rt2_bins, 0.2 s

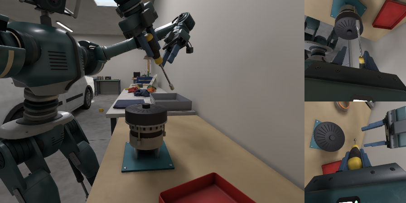R 470 -22 399, 32 54 -77, 44 64 63, 29. L 500 66 366, -30 -52 -80, 64 -73 23, 52. Base. Camera 588 -521 327, -23 95 -19, 97 24 0

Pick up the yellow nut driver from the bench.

0 127 88 123 109 153 110 255 119 121 111 135 87 71 133 128 128 128
